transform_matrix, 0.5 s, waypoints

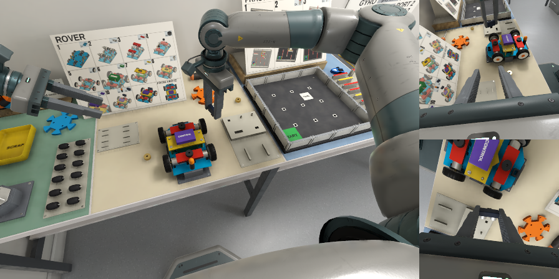R 581 -162 113, 0 0 -100, 96 28 0, 45. L 612 178 188, 0 -78 -62, -100 0 0, 46. Base. Camera 127 -20 585, 57 -17 -80, -27 -96 0
right matrix: -0.284 0.959 -0.002 0.581 0.959 0.284 0.000 -0.162 0.000 -0.002 -1.000 0.113; gripper: 0.045
left matrix: 0.003 -1.000 0.000 0.612 -0.620 -0.002 -0.784 0.178 0.784 0.002 -0.620 0.188; gripper: 0.046
base: 0.000 0.000 0.000

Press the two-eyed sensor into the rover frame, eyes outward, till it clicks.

right matrix: -0.992 0.125 0.007 0.605 0.125 0.992 0.000 -0.060 -0.007 0.001 -1.000 0.113; gripper: 0.035
left matrix: 0.002 -1.000 0.001 0.613 -0.619 -0.002 -0.785 0.178 0.785 0.001 -0.619 0.188
base: 0.001 0.000 0.000
